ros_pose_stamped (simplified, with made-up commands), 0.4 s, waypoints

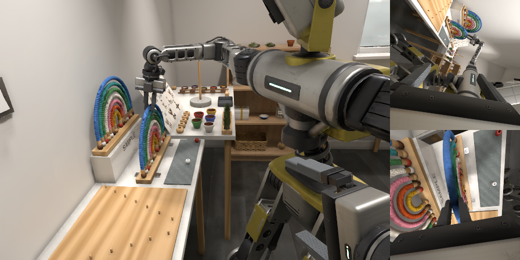R 313 -542 243, 16 -9 -98, -87 47 -18, 17. L 249 233 329, -9 -96 -25, 6 -26 96, 110. Base. Camera 488 456 587, -31 -85 -42, -93 37 -5
right_pose: {position: {x: 0.3130, y: -0.5424, z: 0.2434}, orientation: {x: -0.510, y: 0.856, z: -0.077, w: 0.046}}
right_gripper: {position: 0.0170}
left_pose: {position: {x: 0.2486, y: 0.2327, z: 0.3287}, orientation: {x: 0.791, y: -0.002, z: -0.055, w: 0.609}}
left_gripper: {position: 0.1100}
base: {forward: 0.0000, left: 0.0000, turn_left: 0.000}

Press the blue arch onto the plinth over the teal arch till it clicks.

right_pose: {position: {x: 0.3122, y: -0.5420, z: 0.2486}, orientation: {x: -0.514, y: 0.853, z: -0.077, w: 0.047}}
right_gripper: {position: 0.0505}
left_pose: {position: {x: 0.2477, y: 0.2334, z: 0.3290}, orientation: {x: 0.795, y: -0.003, z: -0.053, w: 0.604}}
base: {forward: -0.0002, left: 0.0000, turn_left: 0.000}
